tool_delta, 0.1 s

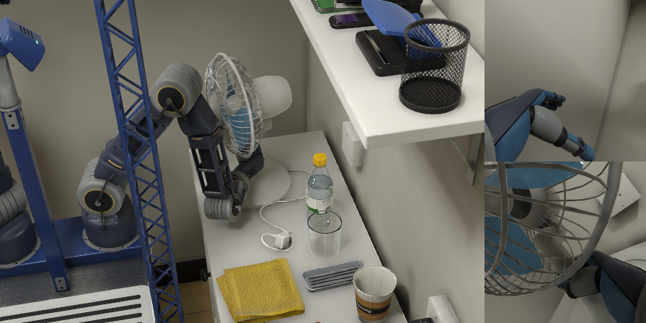R -56 1139 1553, -24 -5 97, 97 -9 23, 0, tips 14 38 102, 17 50 103, 4 41 104, -10 45 102. L -669 804 1725, 99 15 -3, -9 40 -91, 81, tips 13 10 103, 18 -89 104, 3 -89 105, -11 -90 102. Camera 1255, -3 61 79, 100 6 0

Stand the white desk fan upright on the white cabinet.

R500500496500500500500t503521489i499490497m500493497r500496499 L500500500
